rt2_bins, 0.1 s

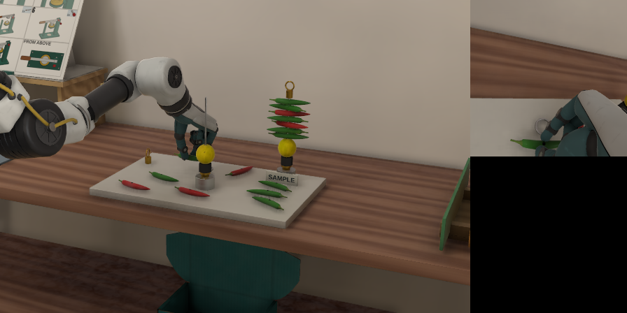R 606 -371 881, 12 19 -97, 84 -54 0, 0, tips 15 36 124, 17 57 125, 6 44 66, -10 40 58, -21 40 53. Base. Camera -836 -1057 1380, 88 36 -30, 38 -92 2

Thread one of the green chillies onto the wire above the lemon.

0 128 130 145 127 128 133 255 128 128 128 128 128 128 128 128 127 128 128 128 128 128 128 128 128 128
